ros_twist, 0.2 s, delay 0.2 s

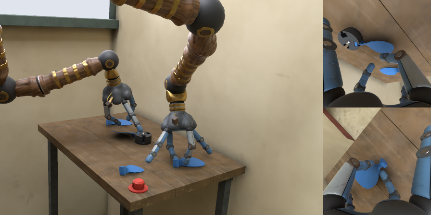R 652 -156 24, -9 -34 -94, 0 94 -34, 28, tips 0 -25 179, 145 0 159, 0 23 178, -145 0 158. L 625 208 76, 33 7 -94, -94 6 -33, 28, tips 0 24 178, 145 0 159, 0 -24 178, -145 0 158. Base. Camera -171 -1041 550, 60 75 -27, 79 -61 7

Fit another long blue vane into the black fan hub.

right_twist: {linear: {x: 0.000, y: 0.000, z: 0.000}, angular: {x: 0.00, y: 0.00, z: 0.00}}
right_gripper: {position: 0.031}
right_thumb: {thumb_x: 0.000, thumb_y: 0.000, thumb_z: 0.000}
right_index: {index_x: 0.000, index_y: 0.000, index_z: 0.000}
right_middle: {middle_x: 0.000, middle_y: 0.000, middle_z: 0.000}
right_ring: {ring_x: 0.000, ring_y: 0.000, ring_z: 0.000}
left_twist: {linear: {x: 0.039, y: 0.163, z: 0.009}, angular: {x: -0.08, y: 0.29, z: -1.35}}
left_gripper: {position: 0.028}
left_thumb: {thumb_x: 0.000, thumb_y: 0.000, thumb_z: 0.000}
left_index: {index_x: 0.000, index_y: 0.000, index_z: 0.000}
left_middle: {middle_x: 0.000, middle_y: 0.000, middle_z: 0.000}
left_ring: {ring_x: 0.000, ring_y: 0.000, ring_z: 0.000}
cmd_vel: {linear: {x: 0.000, y: 0.000}, angular: {z: 0.00}}
